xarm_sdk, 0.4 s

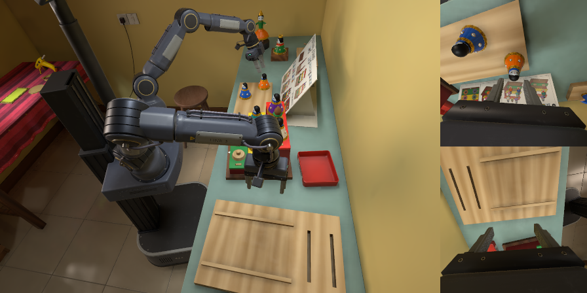R 469 -409 1022, 0 1 -100, -93 36 0, 86. L 638 392 941, 28 -20 -94, 59 81 0, 42. Base. Camera 361 -833 1670, -1 69 -72, 99 -11 -12
right.set_servo_cartesian([469.3, -408.5, 1022.0, 179.9, 0.4, -111.3])
right.set_gripper_position(666)
left.set_servo_cartesian([638.0, 391.7, 941.0, 179.8, 20.0, 143.8])
left.set_gripper_position(322)
base.move(0.0, 0.0, 0.0)

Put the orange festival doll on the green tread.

right.set_servo_cartesian([469.4, -408.5, 1021.9, 180.0, 0.4, -111.3])
left.set_servo_cartesian([644.5, 388.7, 918.0, 179.8, 20.1, 143.8])
left.set_gripper_position(276)
